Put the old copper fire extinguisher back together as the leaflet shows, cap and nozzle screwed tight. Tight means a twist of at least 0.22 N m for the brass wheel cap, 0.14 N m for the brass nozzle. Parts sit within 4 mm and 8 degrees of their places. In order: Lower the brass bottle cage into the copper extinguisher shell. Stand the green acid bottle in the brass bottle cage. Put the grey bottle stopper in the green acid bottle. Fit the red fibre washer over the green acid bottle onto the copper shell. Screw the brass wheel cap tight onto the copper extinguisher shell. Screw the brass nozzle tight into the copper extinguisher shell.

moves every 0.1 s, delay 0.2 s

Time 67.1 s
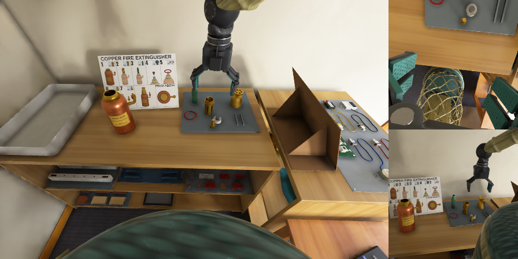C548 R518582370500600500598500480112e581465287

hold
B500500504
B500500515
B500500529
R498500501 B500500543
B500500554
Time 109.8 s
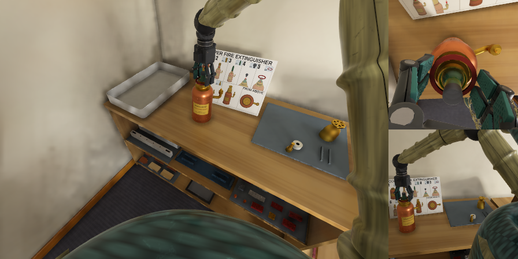C548 R512603425500600500563500422072e552493325

R499505500
R500505500
R500505500
R500505500
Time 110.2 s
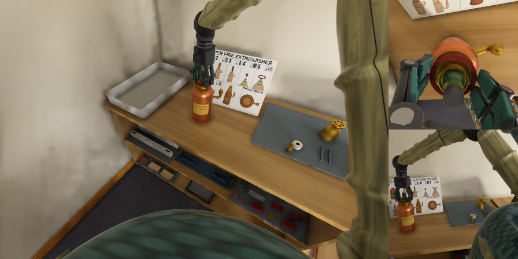C548 R512605425500600500563500422072e552494325

R500505499
R499505499
R499505500
R500505500
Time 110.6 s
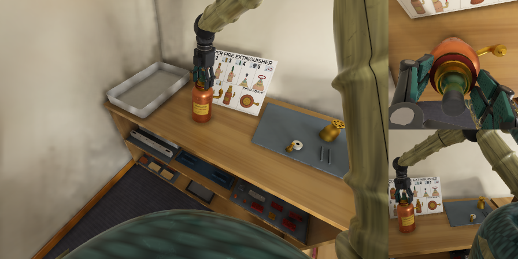C548 R512608425500600500563500422072e552495326

R500504500
hold
hold
hold
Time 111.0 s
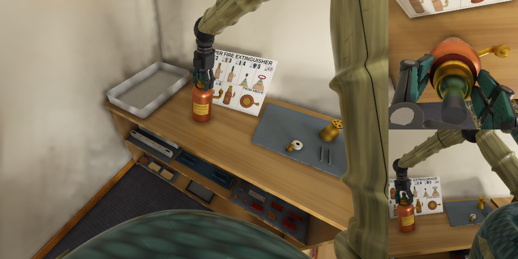C548 R512610425500600500563500422072e552496327

R500501500500500500516
hold
hold
hold
R500493499
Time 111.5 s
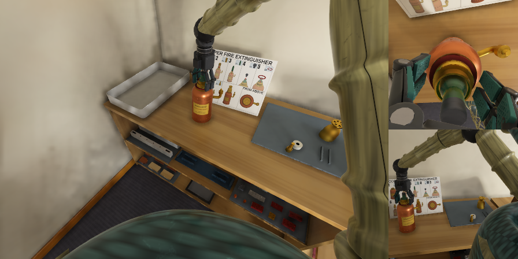C548 R512610425500600500563500422087e552496327

R500481500
R500467500
R500455500500498500500e506485488
R506454498500495500500
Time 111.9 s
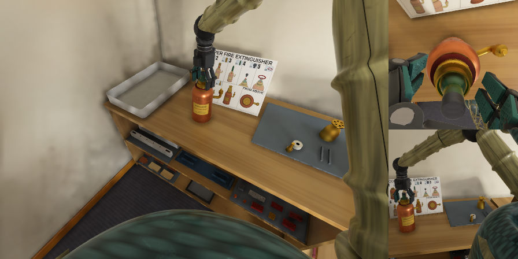C548 R512607425500600500563500422089e552494325

R518462495500490500500
R532475492500487500497
R545488489499487500500
R551499488499488500500e543494489
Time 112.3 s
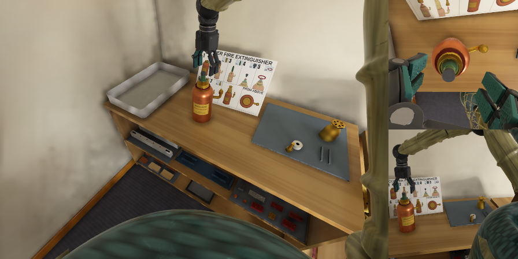C548 R516589424500600501569500427089e556487320

R551507487500489500500
R551511487500490500500
R551513487499490500500
R550514487499490500500e540503491
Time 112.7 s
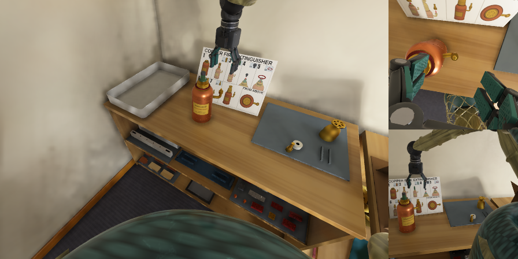C548 R536587419500600500581500442086e573483314

R551515487500490500500e540504490
R551514487500491500497e539504489
R550513487500490499500e537505488
R550514487500490499500e537507488
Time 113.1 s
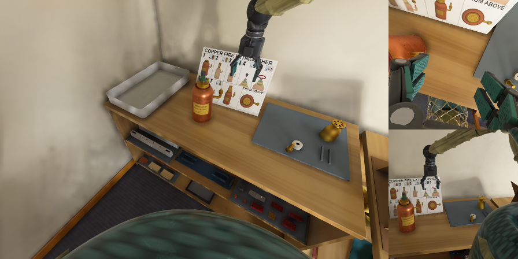C548 R559593413499600500589501455086e591484310

R550514488500490500500e536508488
R550514488500490500500e535509487
R550514487500490499500e535511486
R550514487500490499500e534512486
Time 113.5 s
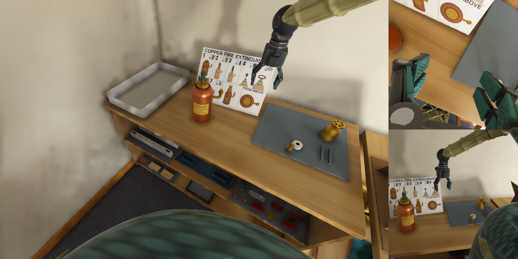C548 R581599408499600500595501469083e608487304

R550514487500490500500e534512486
R550514487500490500497e533513485
R550514487500490499500e532514485
R550513488500490499500e530515485
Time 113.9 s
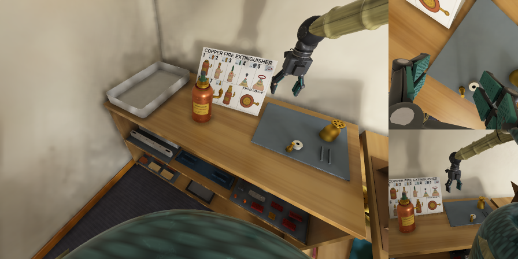C548 R603606402499600500599501484083e624492298

R550513488500490500500e529516484
R550514487500490500500e529517484
R550514487500491499500e528517484
R550514487500491499500e527518484
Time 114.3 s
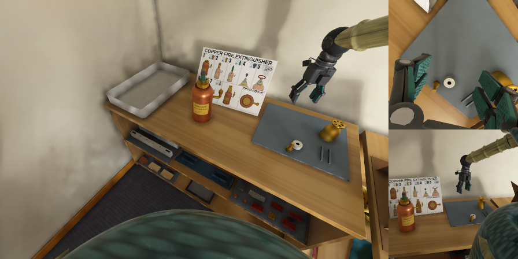C548 R625612397499600500600501500080e638499291

R550514487500492499500e524519485
R550515487500492499497e523519485
R549515487500491500500e522520486
R546515489500491500500e520520488
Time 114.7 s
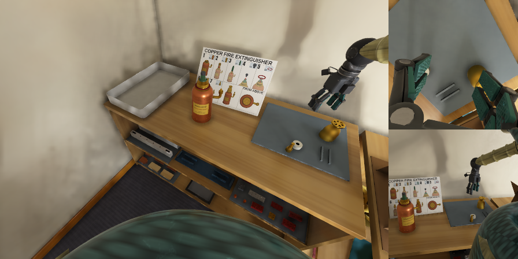C548 R648618391500600500599500513080e650507284

R540514490500491499500e517518490
R528513493500492499500
R514511496500494499500
R504508499
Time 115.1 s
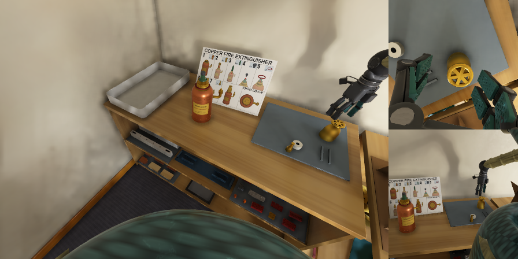C548 R667625386499600500596501527077e659516278

R501503499
hold
hold
R498499501
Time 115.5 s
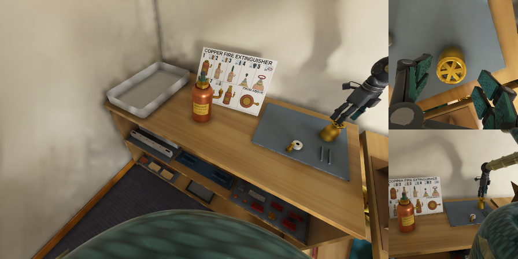C548 R672629385500600500595500532077e661519278

R497502501
R497508500
R497514499
R498517499
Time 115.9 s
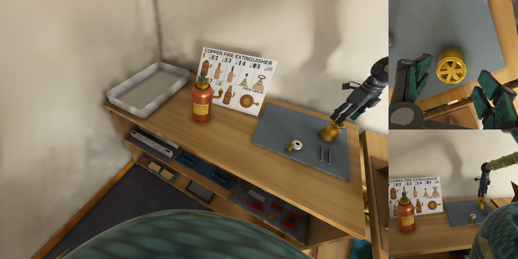C548 R672630385500600500595500532077e660518278

R498516499
R499512500
R499508500500500500469
R499504500
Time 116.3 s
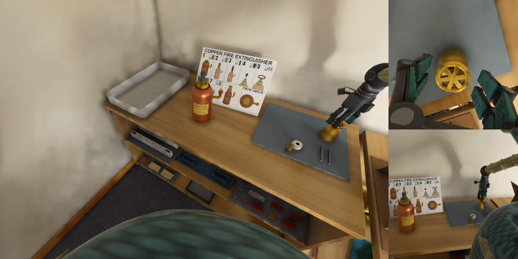C548 R671636385500600500595500532077e660521280

hold
hold
hold
hold
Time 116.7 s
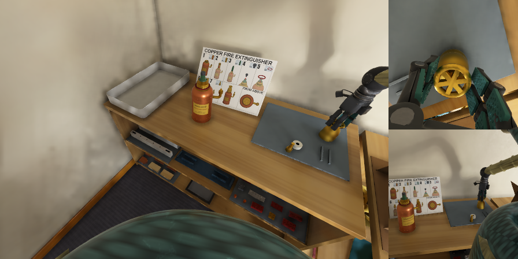C548 R671639385500600500595500532056e660522281

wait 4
R499498499
hold
hold
hold
R498487500500497500500e502498494
R497475501500493500500e502494490
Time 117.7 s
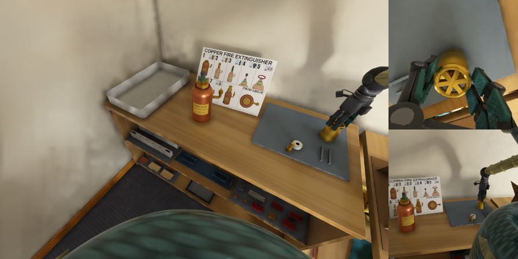C548 R671639385500600500595500532056e660522281

R493463501500488500500e500489489
R486457503500484500500e498487490
R479457506500481500500
R473462507500481500500
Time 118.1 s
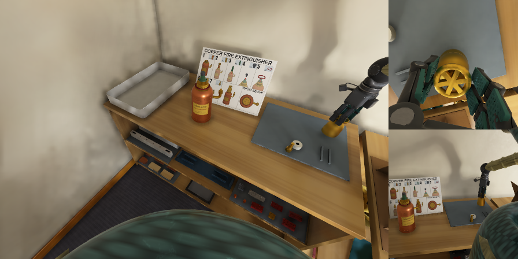C548 R669628385500600500589500545056e661519277

R466466508500481500500
R461468509500481500500
R456471511500481500500e489489507
R452475512500482500500e488490510
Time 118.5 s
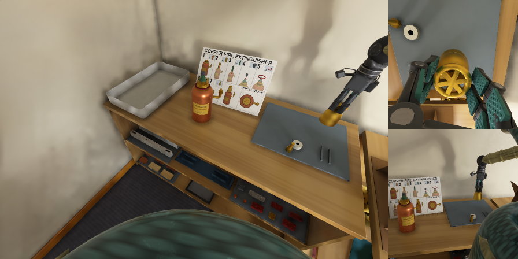C548 R658614388500600500576500566056e658513276

R450478512500482500500e486489512
R448478513500481500500e484489515
R447479513500481501500
R448479513500481501500
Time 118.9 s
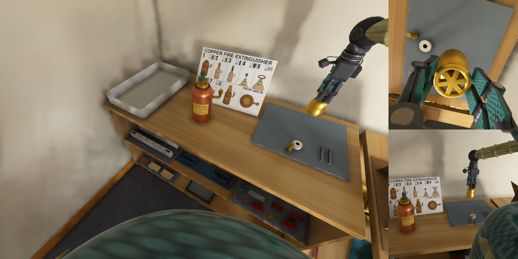C548 R636602393501600500551500586056e652508280

R450480513500481500500
R449480513500481500500e482494518
R448480513500481500500
R449480512500482501500
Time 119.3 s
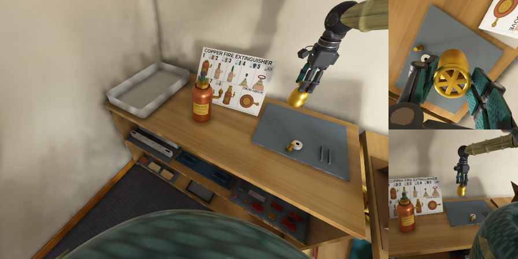C548 R614594399501600500524500597056e644503287

R449479512501482501500
R449479512501481500500e479496519
R449480512500481500500
R450481513500481500500
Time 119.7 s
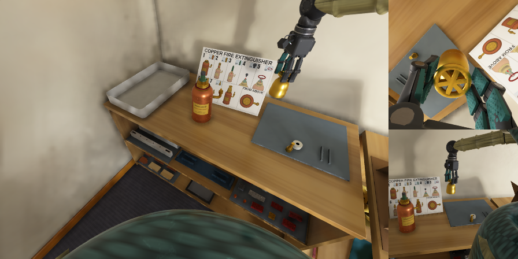C548 R591585405500600500496500600056e635500295

R450480513500481500500
R448479512500482500500e474498521
R449479512500482500500
R450481513501481501500
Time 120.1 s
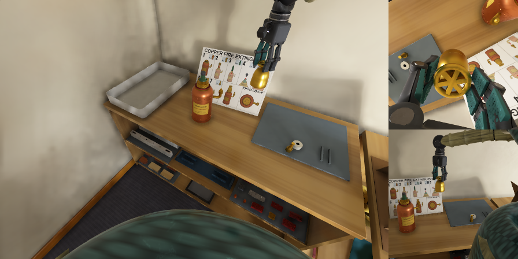C548 R569577410500600500467501594056e624498304

R449481513501481501500
R449480512500482500500e468502521
R449480512500483500500
R450482513501483500500
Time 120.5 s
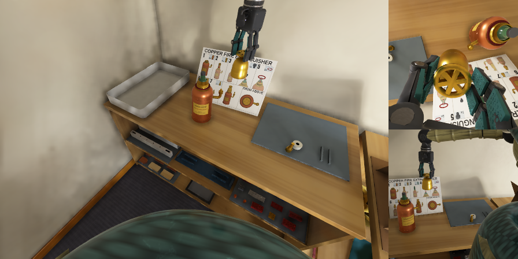C548 R547569416500600500442500581056e611498313

R451485512501482500500
R452488512500482501500
R459494510500482500500e472510517
R468500508501483500500
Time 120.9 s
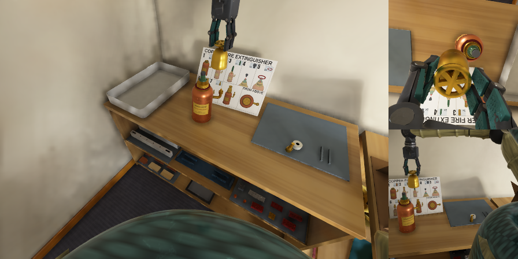C548 R525562422500600500422500563056e595499322

R479505505501486500500
R487506502500489501500
R493510500500492501500
R497510500500494500500
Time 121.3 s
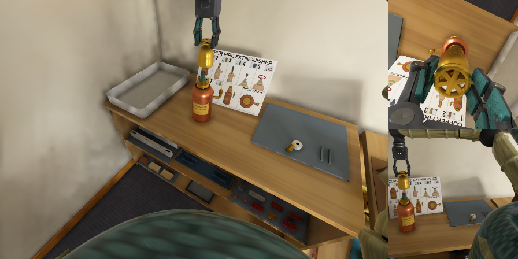C548 R513563425500600500410500543056e585503328

R499506500
hold
R500498499
hold
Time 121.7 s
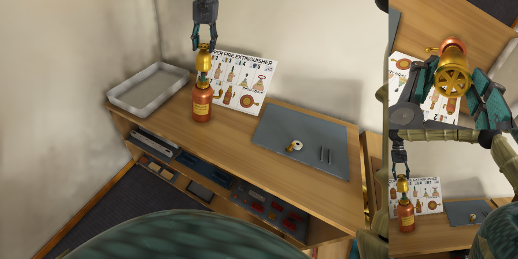C548 R512567425500600500407500536056e585505330

hold
hold
R501498500
hold
R500499500
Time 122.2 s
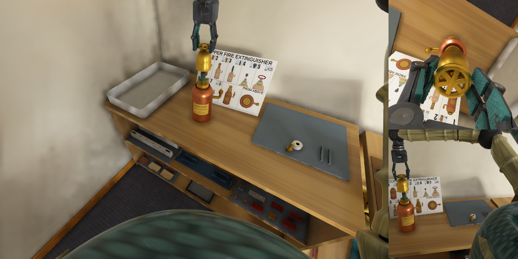C548 R512567425500600500407500537056e585505330

hold
hold
hold
R500507497
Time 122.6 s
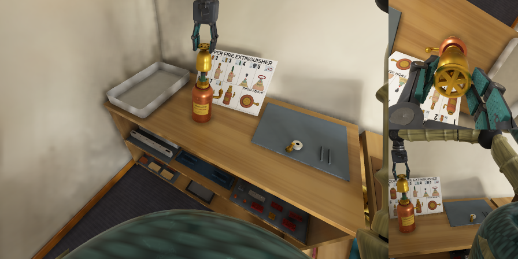C548 R512567425500600500407500537056e585505330

R500518495
R500527496
R500530498e507512505
R500525499
